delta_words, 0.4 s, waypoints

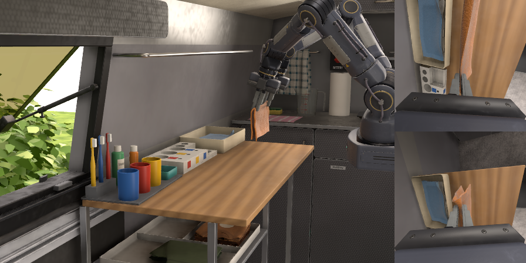R 281 230 2160, -29 95 11, 89 31 -33, 9. L 220 230 1992, -29 95 10, 89 30 -33, 4. Base. Camera 1239, 0 16 99, 100 0 0

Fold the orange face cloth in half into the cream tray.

R left 32 up 10 away 25 tipaway 4 tipleft 11 close 3 L left 33 up 10 away 25 tipaway 4 tipleft 11 close 4 B500500500
